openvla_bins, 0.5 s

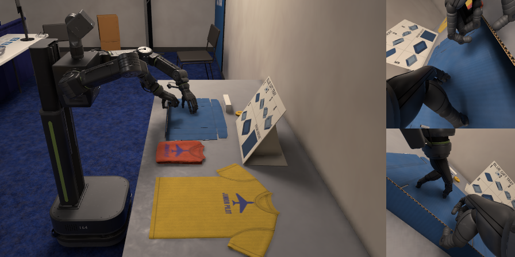R -121 -109 1842, 11 88 46, 99 -11 -2, 19, tips 14 17 90, 14 62 91, 5 37 62, -8 34 56, -18 33 50. L -32 -109 1930, 2 90 45, -53 -37 77, 81, tips 14 9 102, 18 -89 104, 4 -90 105, -11 -90 102, -24 -88 86. Base. Camera 808, 1 -89 -46

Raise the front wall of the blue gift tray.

134 130 129 128 128 128 47 128 128 128 128 128 128 128 128 128 128 128 128 128 128 128 128 128 128 128 128 128 224 128 128 128 128 128 128 128 128 128 128 128 128 128 128 128 128 128 128
